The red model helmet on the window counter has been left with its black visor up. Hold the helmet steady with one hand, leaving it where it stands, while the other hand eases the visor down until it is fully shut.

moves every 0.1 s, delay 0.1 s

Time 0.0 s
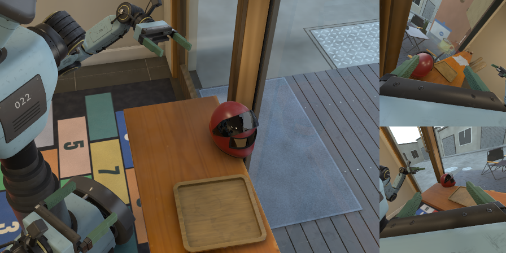C546 R458695382559506581581502441110e374744354 L495702519569507428433469432110e396742553

hold
R500501500
R500504500e500504500 L500499500e502502503
R500507500e500508500 Le504505506
R500511500e500511500 Le505507508
R500513500e500514500 Le507508509
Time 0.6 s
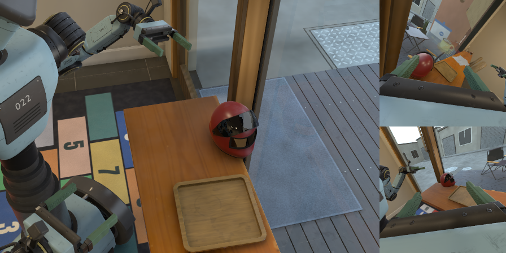C546 R458698382559506581581502441110e374747354 L495702519570507428433469432110e397744555

R500516500e500516500 Le508509511
R500518500e500518499 L500500500e509510512
R500519500e501519499 Le510510513
R500519500e501520500 Le510510513
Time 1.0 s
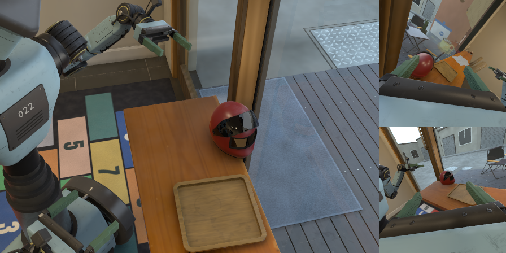C546 R458706382559506581581502441110e374755354 L495702519569507428433469432110e401748561

R500518500e501519500 L500500500e510510512
R500517500e500518500 Le510509510
R500516500e500516500 Le509508509
R500514500e500513500 L500501500e507506508
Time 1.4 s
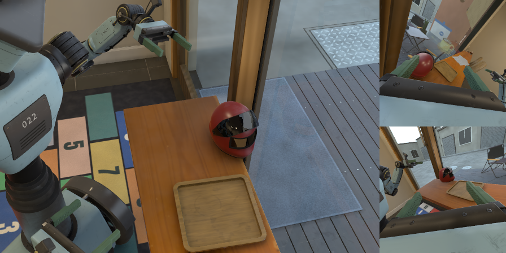C546 R458714382559506581581502441110e374763354 L495702519569507428433469432110e405752566

R500511500e500510500 Le505505506
R500507500e500507500
R500504500
hold
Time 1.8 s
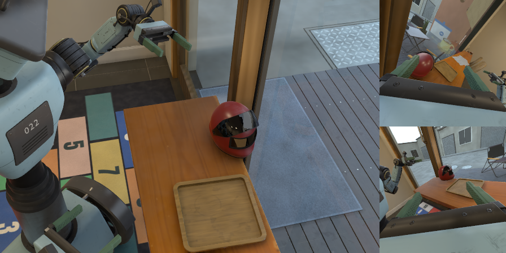C546 R458718382559506581581502441110e374766354 L495702519569507428433469432110e406754567

hold
hold
R508501509499500500460 L505502496504501501474
R516501519498500500460 L510502492509502502500
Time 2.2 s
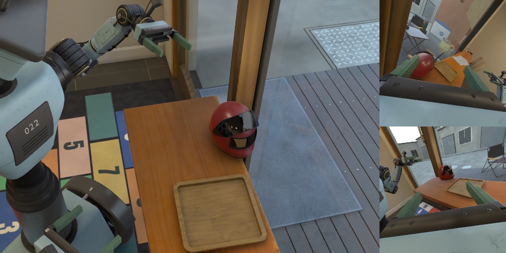C546 R459718383559507581581501441108e375766354 L496702518569509428433470432105e407752569

R524501529497501499460 L516503488513503504500
R529502535496501499460 L518504486516503505500
R532502538495501499460 L520505485517504504500
R532502539495501499460e530498515 L520505485517504504500
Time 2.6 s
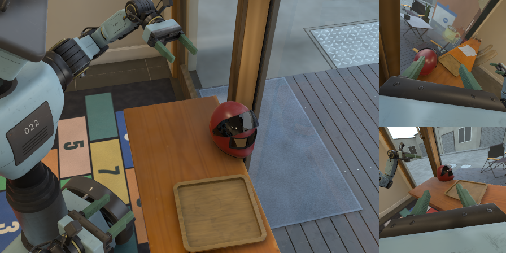C546 R471719399560511580580497440050e385766358 L504704512564530429431481430084e420738578

R532503538496501499460e530498518 L519505485517504505500
R532503538496502499464e529496518 L519504486517504504500e542470503
R532503538495502499500e528494518 L520505486517503504500e542472498
R532504539495501499500e528493519 L520505487517503504500
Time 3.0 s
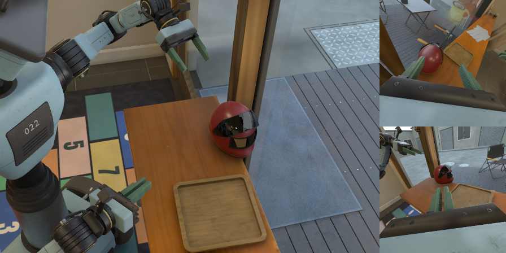C546 R485720416561515578579491440000e398764367 L513706506557552436428494431084e438724580

R532504538496501500500e527492521 L519506486517504505500e538469493
R533505537496502500500 L519507486517504505500e538471489
R533506538495501499500 L519507488517504504500e534467487
R532506538495501499500 L519507488517504504500
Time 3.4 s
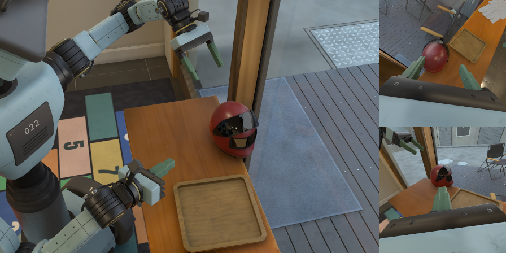C546 R501722436562521576578485440000e409760377 L522709499547574451423507437084e454710577

R533506537495502499500 L519509488517503504500
R533508537496501499500 L519510488517503504500
R533509538496501499500 L518512489517504504500
R532510537495501499500e522478517 L517514490517504504500
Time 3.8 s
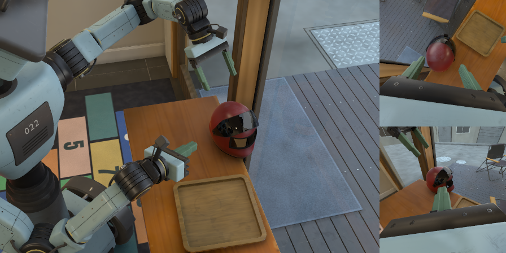C546 R513725451564524573577480440000e419753388 L530713495540586467419516443084e467696568

R530511534496501499500e522473508 L514516493516504504500
R528511530496501500500e519473507 L511517495514503504500e515480481
R522510523497501500500e515477507 L507515498511502503500e509483486
R515508515498501500500e510483504 L503510500508502501500e506489492
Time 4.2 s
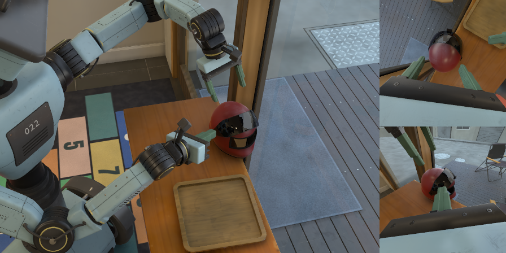C546 R524730465564528571576476440000e427742392 L535720493532593485415522451084e475688560

R508505506499501500500e505491502 L501506500
Re501497500 L500502500
R500500500 L499500500500500501500
hold
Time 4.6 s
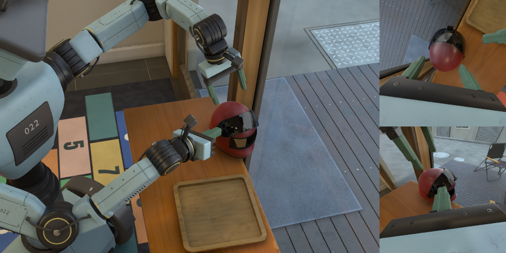C546 R526731466565528570576475440000e429739392 L535722493532594488415523453084e475686559

L500500500500500500500
L501501500
L501506498
R500500500 L501513497
L501518498
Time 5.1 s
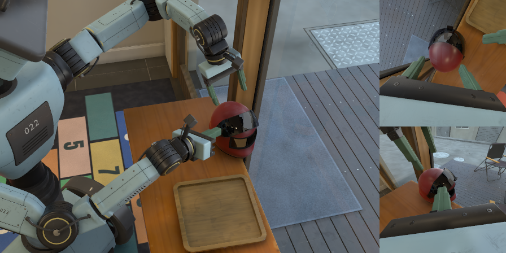C546 R526731466565529570576475440000e429739392 L535724492532594488415523453084e475687559

L501520499
L500521499
L500520499
L500516499499499499500
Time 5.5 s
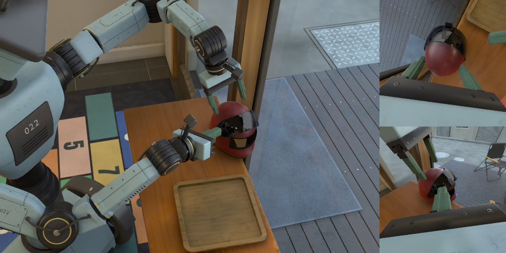C546 R526731466565529570576475440000e429739392 L536733491532594488415523453084e476689559

L500512500
L500508500500500500500
L500507501500500501497
hold
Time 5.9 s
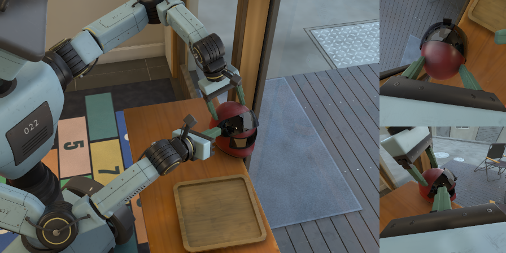C546 R526731466565528570576475440000e429739392 L536736491533594488415524452085e475690560

L500506501
L500506501501500501500
L500505501
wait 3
Re501496495
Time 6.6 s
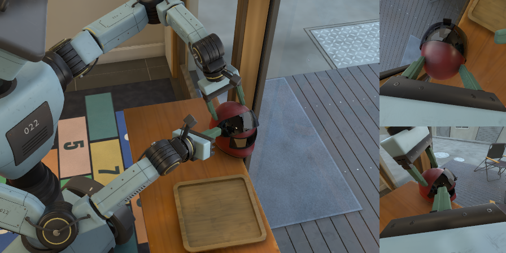C546 R526731466565528570576475440000e429739392 L536736491533593487415524452085e475690560

R501500501e504488487
Re505481482
R500500500e505478481
R500500500e504477483
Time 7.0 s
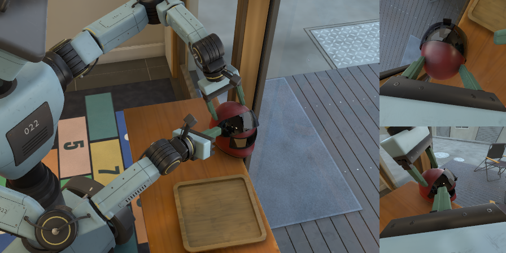C546 R526731466565528570576475440000e431732385 L536736491533593487415524452085e475690560

Re504476486
R500500501e504474488
Re504474490
R500501500500499500500
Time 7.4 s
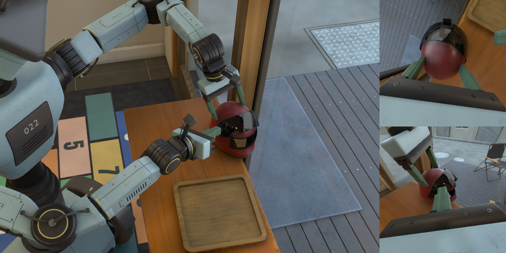C546 R526731466566528570575475439000e433721380 L536736491533593487415524452085e475690560

Re501494498
hold
hold
hold
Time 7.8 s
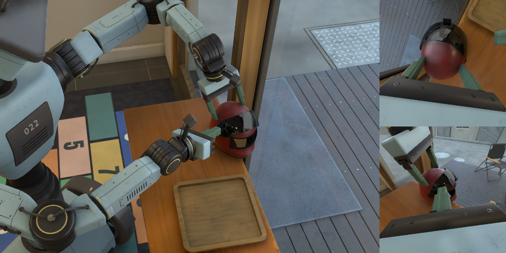C546 R526731466565528570576475440000e433719380 L536736491533593487415524452085e475690560

R504502503501501499500
R509504507502503498500
R513506511503505498500
R515507512503505497500
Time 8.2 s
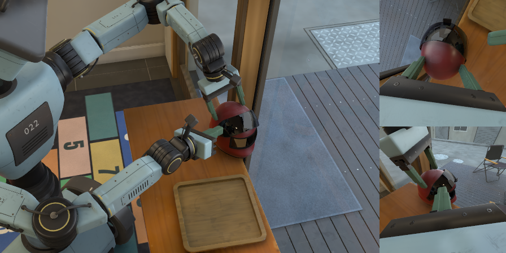C546 R529732469569525568573475436000e434721384 L536736491533593487415524452085e475690560

R514507512503505497500
R512506510502505497500
R510504508502503498500
R507503505502502498500
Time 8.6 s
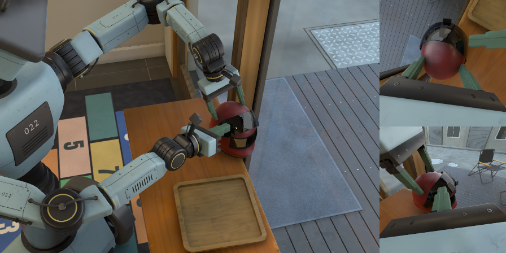C546 R534735474573519565568475431000e434725393 L536736491533593487415524452085e475690560

R504502503
R502502502500501500500
R501501501
R501502500
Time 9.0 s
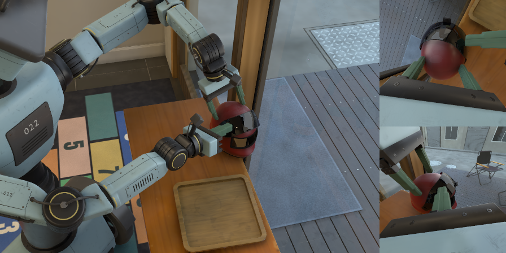C546 R535735474575518564566475429000e434726394 L536736491534593488416524452083e475690560

R502503499
R503506497
R504508496
R504509496
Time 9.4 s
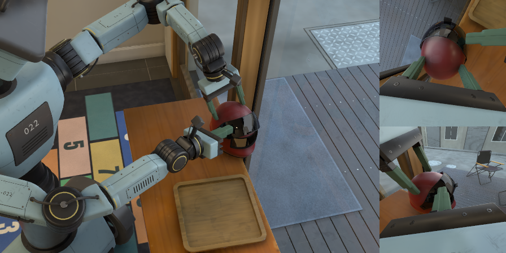C546 R536737472575518564566475429000e434725393 L536736491534593488416524452083e475690560

R504510496
R504511496
R503511496
R502510497
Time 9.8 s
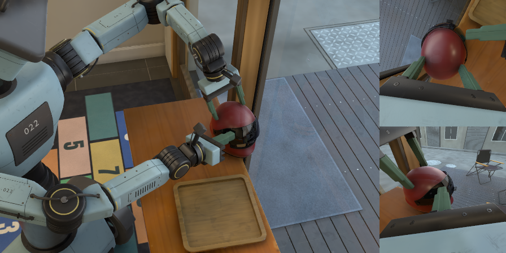C546 R538741470575518564566475429000e435723393 L536736491534593488416524452083e475690560

R502509498
R502508498
R501507498
R501506499
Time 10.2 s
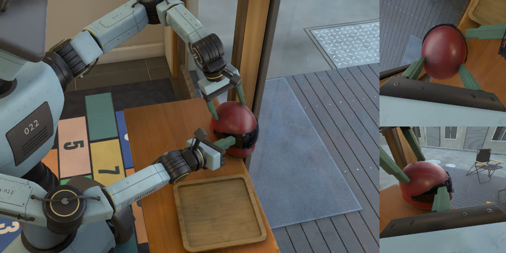C546 R538744469575518564566475429000e434727394 L536736491534593488416524452083e475690560

R501505500
R501504501
R501502501
R501502501
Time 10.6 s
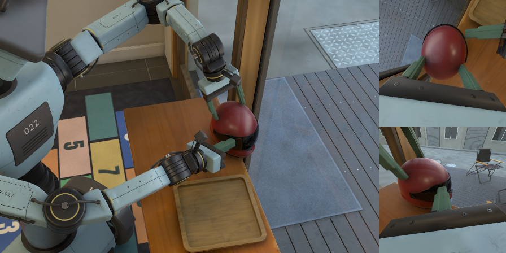C546 R538746468575518564566475429000e433729395 L536736491534593488416524452083e475690560

hold
R500502501
R500503501
hold
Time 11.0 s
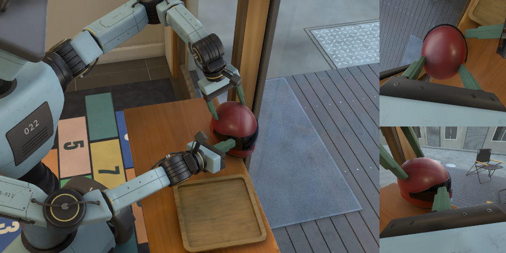C546 R538746468575518564566475429000e433730395 L536736491534593488416524452083e475690560

R500504500
hold
R501504501
R501504501
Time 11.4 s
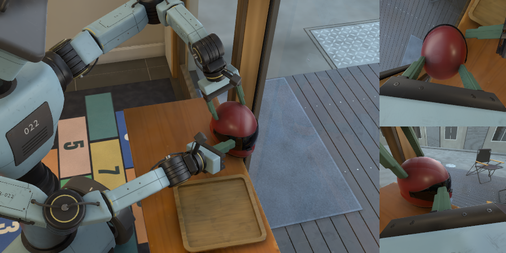C546 R538746468575517564566475429000e433731395 L536736491534593488416524452083e475690560

R500504500
hold
R501504500
hold
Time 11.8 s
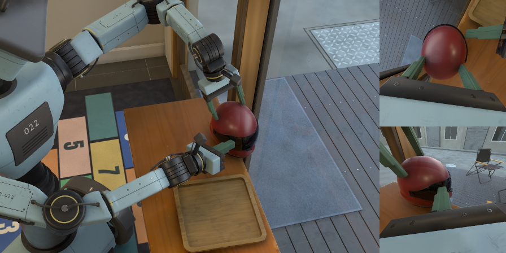C546 R538747468575517564566475429000e433731395 L536736491534593488416524452083e475690560

hold
hold
hold
R497500495
R493498490500500500540 L499505500500501502527
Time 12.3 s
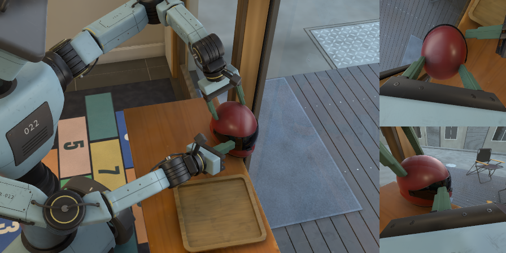C546 R538747468575518564566475429000e433731393 L536736491534593488416524452083e475690560

R491495487500500500540e499490475 L499503500
R488494487500499501540e493504476 L499501500
R486493486500500500540e489515478 L500496499
R482491482500500500540e485521476 L499486499e500491500
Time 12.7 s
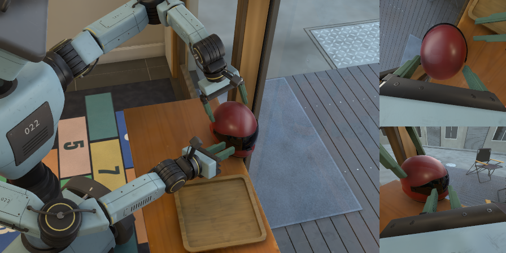C546 R533745461575518564566475430048e430732383 L536736491532594487415523453110e475690560

R477488479500500500540e481520472 L498477501
R474486478500500500540 L494470501
R475485480500500499533 L490467501
R479487484 L486469502
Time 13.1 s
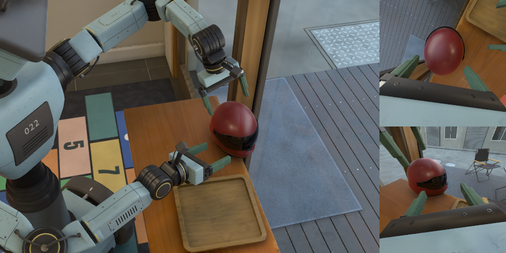C546 R522739452575518564566475430105e422739371 L533724492532594487415523453110e474686560

R483490488 L484473502
R488494493 L486479502
R492496495 L489486502
R496498497 L494493502
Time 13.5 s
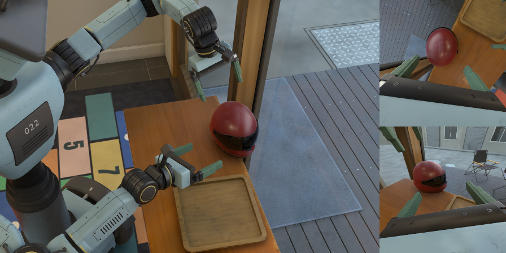C546 R517736448575518564566475430110e419741365 L527714492532594487415523453110e472684561

hold
R500500501
hold
hold
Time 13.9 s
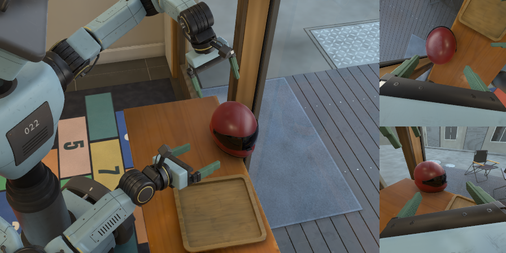C546 R516736447575518564566475430110e418741365 L526713493532594487415523453110e472684561

R500500500
hold
hold
hold
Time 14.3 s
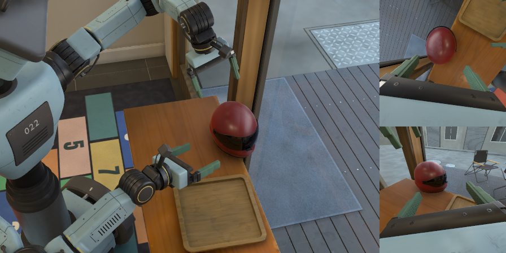C546 R516736448575518564566475430110e418741365 L526713493532594487415523453110e472684561

hold
hold
hold
hold
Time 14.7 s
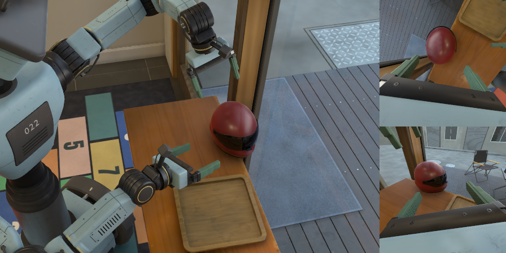C546 R516736448575518564566475430110e418741365 L526713493532594487415523453110e472684561

done
